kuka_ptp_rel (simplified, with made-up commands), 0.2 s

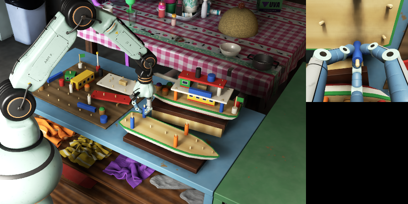R joints 29 33 102 3 41 -92, 435 -247 108, -1 0 -100, 50 87 0, 12, tips 0 -13 146, 12 7 146, -12 7 146. Torso joints 310. Base. Camera -726 -1010 1124, 70 43 -57, 54 -84 3

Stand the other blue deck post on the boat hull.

PTP_REL {A1 0.00, A2 0.07, A3 -0.03, A4 0.00, A5 -0.04, A6 -0.01}
GRIP(10.0)
SET_thumb({thumb_x 0.0, thumb_y -7.7, thumb_z 3.3})
SET_index({index_x 11.3, index_y 6.6, index_z 5.8})
SET_middle({middle_x -10.7, middle_y 6.2, middle_z 5.4})
